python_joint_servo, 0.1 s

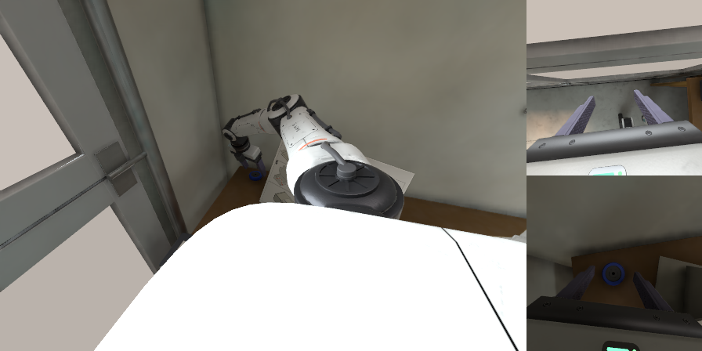R joints 81 75 -117 46 86 -61 91, 318 -807 48, -15 -39 -91, -93 37 0, 91. L joints 113 48 -88 114 100 -96 68, 438 190 337, 24 0 -97, 1 -100 0, 92. Torso joints 388. Base. Head -76 37. Camera 92 -84 591, 20 -77 -61, -97 -25 0
right.servo_j([1.419, 1.316, -2.045, 0.811, 1.507, -1.058, 1.582])
right.gripper.move(0.091)
left.servo_j([1.980, 0.830, -1.529, 1.993, 1.741, -1.678, 1.179])
left.gripper.move(0.092)
torso.move(0.388)
base.move(0.000, 0.000, 0.000)
head.move(-1.318, 0.652)

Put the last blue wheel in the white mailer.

right.servo_j([1.316, 1.257, -2.035, 0.721, 1.588, -0.996, 1.554])
right.gripper.move(0.087)
left.servo_j([1.981, 0.831, -1.529, 1.995, 1.742, -1.678, 1.179])
head.move(-1.317, 0.652)
